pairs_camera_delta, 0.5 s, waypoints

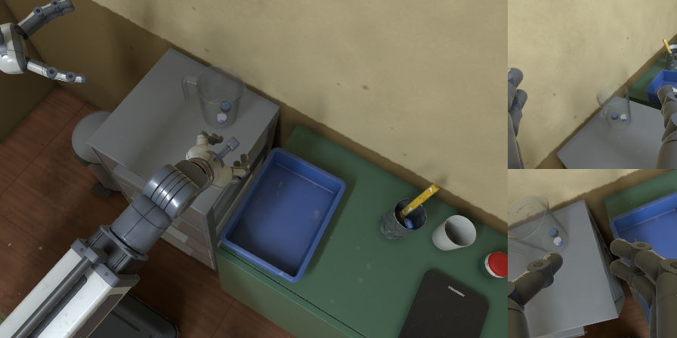R -48 -33 846, 32 -28 91, 69 72 -2, 47, tips 0 -38 146, 12 25 147, -12 25 147. L -355 -249 796, 96 -20 22, 21 98 -5, 126, tips 0 75 145, 12 -74 147, -12 -74 147. Camera 1006, 5 -40 -92

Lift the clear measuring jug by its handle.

R: position x=-82 y=-68 z=+68 rotation rx=+4.7 ry=+5.9 rz=-10.9 grip=-27 thumb thumb_x=+0 thumb_y=+20 thumb_z=-3 index index_x=+0 index_y=-13 index_z=-3 middle middle_x=+0 middle_y=-13 middle_z=-3 | L: position x=+0 y=+0 z=+0 rotation rx=+0.1 ry=+0.1 rz=+0.0
